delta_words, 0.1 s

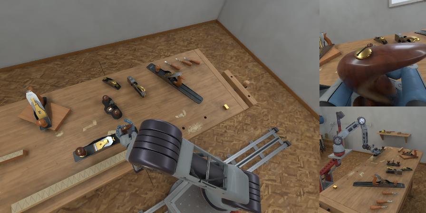R -129 788 299, -46 28 84, 89 14 44, 0, tips 18 29 95, 18 22 147, -18 -8 114, -18 -15 147. Base. Camera 948, 10 87 48, 99 -11 0

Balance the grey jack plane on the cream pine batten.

R left 40 up 4 near 45 tipnear 3 tipleft 2t500504492i500496500m500488490r500500500 B500500500
